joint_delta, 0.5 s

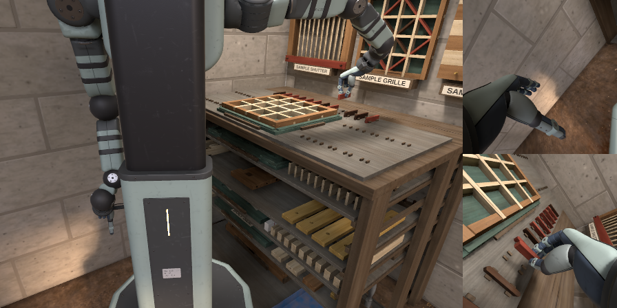R joints 131 74 -20 49 -32 -57 -77, 367 -648 919, 0 1 -100, 86 51 1, 3, tips 12 31 104, 20 46 105, 4 47 105, -8 34 49. L joints 24 1 8 52 34 65 42, 155 257 490, 7 3 -100, -90 -42 -8, 81, tips 13 10 103, 18 -89 104, 3 -89 105, -11 -90 102. Torso joints 771. Base. Camera -739 -89 1150, 91 -9 -40, -9 -100 3

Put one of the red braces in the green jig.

R540486448510481504526497t503520492i498489496m500492496r500502497 L507502504515505508503500 T497 B500500500
